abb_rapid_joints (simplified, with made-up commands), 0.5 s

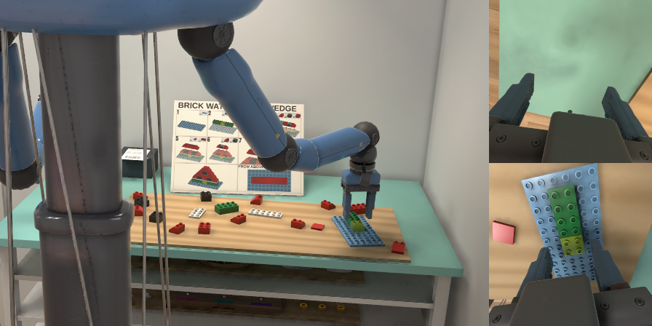R joints 52 31 64 0 -94 -57, 415 -639 63, 1 0 -100, 9 -100 0, 53. L joints -3 14 99 0 -113 3, 508 194 112, 0 0 -100, 0 -100 0, 94. Torso joints 725. Base. Camera -1308 -228 767, 95 -5 -31, -4 -100 4
T_ROB_R: MoveAbsJ [51.7,31.2,63.6,0.1,-94.4,-56.7], v10, fine, tool0;
T_ROB_R: g_MoveTo 53.5;
T_ROB_L: MoveAbsJ [-2.9,13.7,99.4,0.0,-113.1,2.9], v10, fine, tool0;
T_ROB_L: g_MoveTo 94.0;
Set_torso [724.9];
Set_base [0.0,0.0,0.0];

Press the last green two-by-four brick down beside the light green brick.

T_ROB_R: MoveAbsJ [42.6,23.7,78.0,0.0,-101.5,-31.1], v200, fine, tool0;
Set_base [0.1,0.1,0.0];
